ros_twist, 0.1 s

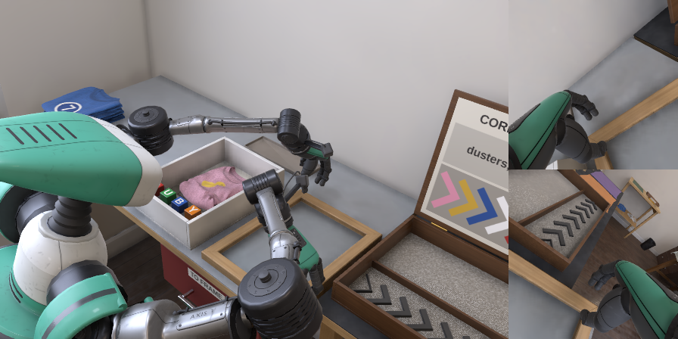R 510 -177 71, -1 6 -100, 25 -97 -6, 43, tips 15 19 124, 23 76 125, 6 77 125, -10 40 65, -21 39 59. L 744 91 67, -7 -1 -100, -97 -24 7, 45, tips 15 -17 125, 24 -77 125, 7 -77 125, -10 -40 66, -21 -39 60. Base. Camera 17 -792 873, 44 70 -56, 86 -52 2

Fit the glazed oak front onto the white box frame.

right_twist: {linear: {x: -0.004, y: 0.001, z: -0.023}, angular: {x: 0.00, y: 0.00, z: 0.00}}
right_gripper: {position: 0.043}
right_thumb: {thumb_x: 0.000, thumb_y: 0.000, thumb_z: 0.000}
right_index: {index_x: 0.000, index_y: 0.000, index_z: 0.000}
right_middle: {middle_x: 0.000, middle_y: 0.000, middle_z: 0.000}
right_ring: {ring_x: 0.000, ring_y: 0.000, ring_z: 0.000}
right_little: {little_x: 0.000, little_y: 0.000, little_z: 0.000}
left_twist: {linear: {x: -0.001, y: -0.005, z: -0.030}, angular: {x: 0.00, y: 0.00, z: 0.00}}
left_gripper: {position: 0.044}
left_thumb: {thumb_x: 0.000, thumb_y: 0.000, thumb_z: 0.000}
left_index: {index_x: 0.000, index_y: 0.000, index_z: 0.000}
left_middle: {middle_x: 0.000, middle_y: 0.000, middle_z: 0.000}
left_ring: {ring_x: 0.000, ring_y: 0.000, ring_z: 0.000}
left_little: {little_x: 0.000, little_y: 0.000, little_z: 0.000}
cmd_vel: {linear: {x: 0.000, y: 0.000}, angular: {z: 0.00}}
